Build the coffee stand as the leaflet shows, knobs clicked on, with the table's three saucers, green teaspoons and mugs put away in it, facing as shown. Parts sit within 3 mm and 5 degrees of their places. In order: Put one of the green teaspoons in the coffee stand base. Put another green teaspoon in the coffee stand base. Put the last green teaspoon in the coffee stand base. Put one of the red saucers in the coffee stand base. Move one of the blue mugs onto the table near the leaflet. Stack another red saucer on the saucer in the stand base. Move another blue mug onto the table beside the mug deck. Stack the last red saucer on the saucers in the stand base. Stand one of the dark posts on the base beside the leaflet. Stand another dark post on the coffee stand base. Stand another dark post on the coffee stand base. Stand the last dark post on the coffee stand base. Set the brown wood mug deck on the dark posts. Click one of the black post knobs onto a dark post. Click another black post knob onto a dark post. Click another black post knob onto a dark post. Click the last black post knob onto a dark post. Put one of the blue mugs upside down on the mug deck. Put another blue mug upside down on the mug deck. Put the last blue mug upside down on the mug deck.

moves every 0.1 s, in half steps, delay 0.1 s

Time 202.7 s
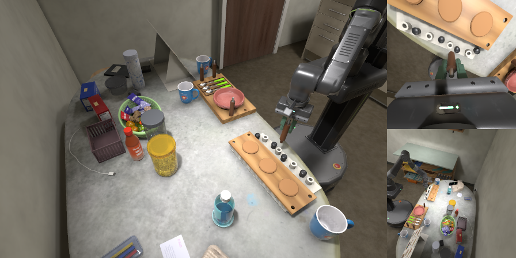C547 R581655396500600500417500556021e624520426

R449498616500504502500
R449498614
R451498616502502500500
R449498616502504500500
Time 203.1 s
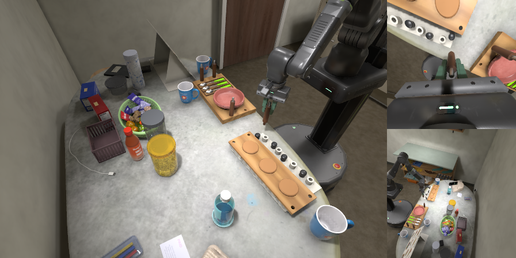C547 R569655422500600499418500557021e616518439

R451502612
R456510602
R469520571502502502500
R483524539
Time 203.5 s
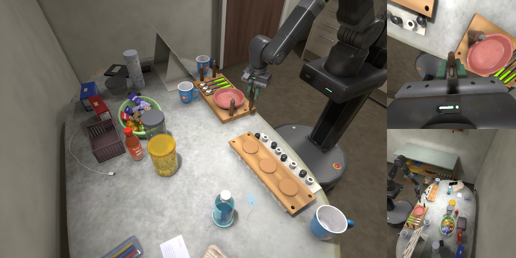C547 R559657445500600500419500559021e607520450

R493516515
hold
hold
hold
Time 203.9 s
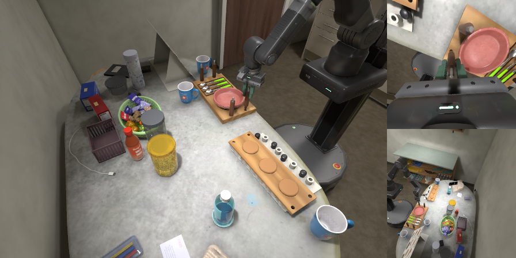C547 R558659448500600501419499559021e605521450

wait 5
R502502498
R502506498
R502510500
R502510500
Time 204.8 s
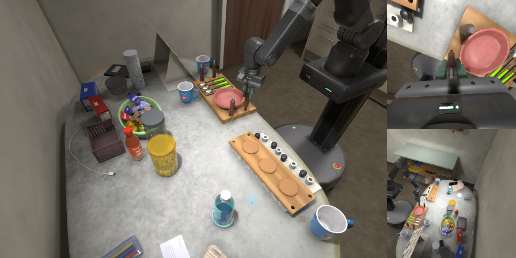C547 R558661448500600501419499559021e604522450

R502510500
R502510502
R502510502
R502510500
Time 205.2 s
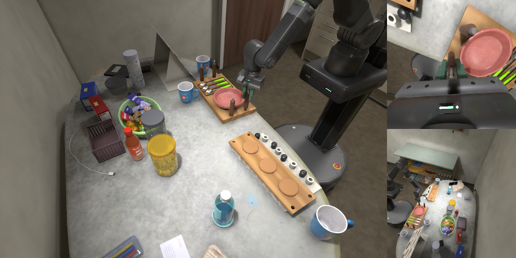C547 R558663448500600501419499559021e603524449

R502508500
R502508500
R502510500
R502512500
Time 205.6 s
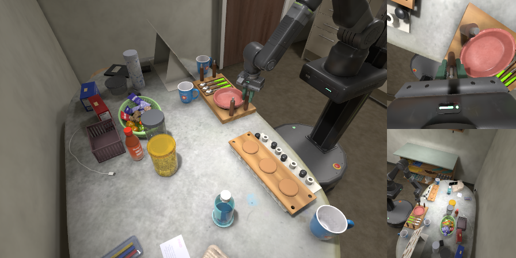C547 R558665448500600501419499559021e601525448

R502510500
R502508500
R502498500
hold
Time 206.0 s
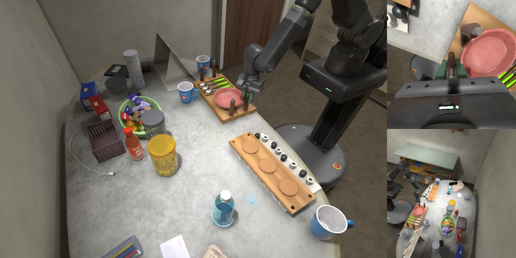C547 R558667448499600501419499559021e600526448

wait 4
R502498500500500500515
hold
hold
hold
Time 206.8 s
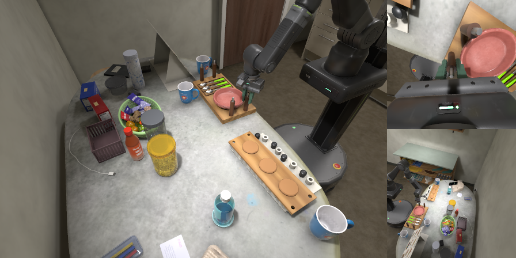C547 R558667448499600501419499559024e601526448

hold
hold
R500494502
R500474502
R502450498
